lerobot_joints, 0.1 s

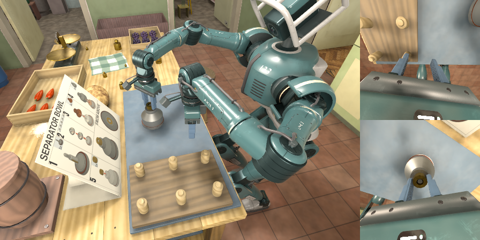R joints 107 4 -104 56 110 -89 4, 557 -10 120, 1 0 -100, 72 -69 1, 35. L joints 108 48 -88 110 106 -101 58, 408 193 161, 0 2 -100, -11 -99 -2, 57. Torso joints 246. Base. Camera 486 682 676, -6 -72 -69, -99 11 -3
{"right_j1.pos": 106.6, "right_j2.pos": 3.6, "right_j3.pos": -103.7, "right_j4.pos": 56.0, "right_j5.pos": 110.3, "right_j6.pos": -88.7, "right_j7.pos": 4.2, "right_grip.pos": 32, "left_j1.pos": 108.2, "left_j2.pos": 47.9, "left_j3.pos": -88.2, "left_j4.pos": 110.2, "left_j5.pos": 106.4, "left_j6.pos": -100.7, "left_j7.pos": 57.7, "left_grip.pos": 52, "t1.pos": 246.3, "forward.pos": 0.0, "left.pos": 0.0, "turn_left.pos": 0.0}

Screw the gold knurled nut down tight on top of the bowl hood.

{"right_j1.pos": 106.3, "right_j2.pos": 3.8, "right_j3.pos": -104.1, "right_j4.pos": 56.0, "right_j5.pos": 110.9, "right_j6.pos": -88.4, "right_j7.pos": 15.6, "right_grip.pos": 23, "left_j1.pos": 108.2, "left_j2.pos": 47.8, "left_j3.pos": -88.2, "left_j4.pos": 110.1, "left_j5.pos": 106.4, "left_j6.pos": -100.8, "left_j7.pos": 57.7, "left_grip.pos": 52, "t1.pos": 246.2, "forward.pos": 0.0, "left.pos": 0.0, "turn_left.pos": 0.0}
